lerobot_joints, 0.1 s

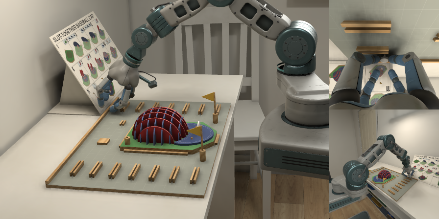R joints 64 -70 46 82 -3 21 -48, 723 -64 799, 50 10 -86, 45 82 36, 41, tips 0 -30 157, 30 0 157, 0 30 158, -30 0 157. Torso joints 503. Base. Camera -162 1407 1426, 39 -84 -36, -91 -41 -5
{"j1.pos": 63.6, "j2.pos": -70.3, "j3.pos": 46.1, "j4.pos": 81.8, "j5.pos": -2.7, "j6.pos": 21.3, "j7.pos": -48.3, "grip.pos": 25, "thumb_x.pos": 0.0, "thumb_y.pos": -29.7, "thumb_z.pos": 157.2, "index_x.pos": 29.9, "index_y.pos": 0.0, "index_z.pos": 157.4, "middle_x.pos": 0.0, "middle_y.pos": 29.9, "middle_z.pos": 157.7, "ring_x.pos": -29.8, "ring_y.pos": 0.0, "ring_z.pos": 157.1, "t1.pos": 503.3, "forward.pos": 0.0, "left.pos": 0.0, "turn_left.pos": 0.0}

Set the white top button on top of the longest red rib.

{"j1.pos": 63.5, "j2.pos": -70.3, "j3.pos": 46.1, "j4.pos": 81.8, "j5.pos": -2.7, "j6.pos": 21.3, "j7.pos": -48.4, "grip.pos": 21, "thumb_x.pos": 0.0, "thumb_y.pos": -25.8, "thumb_z.pos": 157.2, "index_x.pos": 24.9, "index_y.pos": 0.0, "index_z.pos": 157.4, "middle_x.pos": 0.0, "middle_y.pos": 25.0, "middle_z.pos": 157.6, "ring_x.pos": -24.9, "ring_y.pos": 0.0, "ring_z.pos": 157.1, "t1.pos": 503.3, "forward.pos": 0.0, "left.pos": 0.0, "turn_left.pos": 0.0}
